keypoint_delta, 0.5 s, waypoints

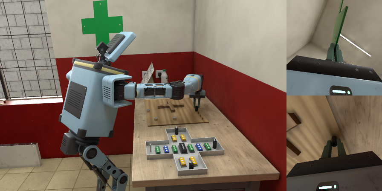R 373 587 1445, 0 100 0, 99 0 -16, 18. L -327 158 1827, 3 -100 7, -32 -8 -94, 4. Base. Camera 635, -1 32 95, 100 5 0

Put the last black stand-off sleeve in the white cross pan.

R500420499518499498483499503 L500499500502500504499499495 B500500500
